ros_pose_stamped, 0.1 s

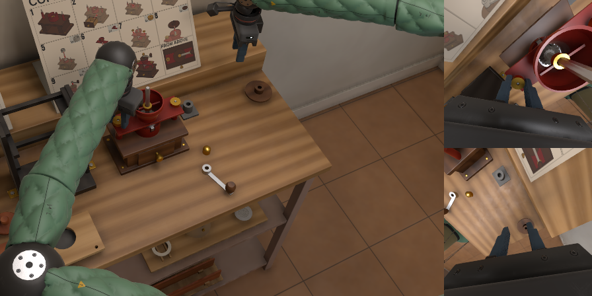R 918 70 982, 0 0 -100, 98 -17 0, 36. L 817 424 935, 0 0 -100, -71 -71 0, 26. Camera -17 624 2065, 49 -30 -82, -36 -93 12
right_pose: {position: {x: 0.9176, y: 0.0698, z: 0.9819}, orientation: {x: 0.766, y: 0.642, z: 0.000, w: 0.001}}
right_gripper: {position: 0.0360}
left_pose: {position: {x: 0.8169, y: 0.4242, z: 0.9351}, orientation: {x: -0.924, y: 0.382, z: -0.001, w: 0.002}}
left_gripper: {position: 0.0261}

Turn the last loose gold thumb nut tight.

right_pose: {position: {x: 0.9176, y: 0.0699, z: 0.9817}, orientation: {x: 0.766, y: 0.642, z: 0.000, w: 0.001}}
left_pose: {position: {x: 0.8168, y: 0.4238, z: 0.9350}, orientation: {x: -0.873, y: 0.488, z: -0.001, w: 0.001}}
left_gripper: {position: 0.0411}
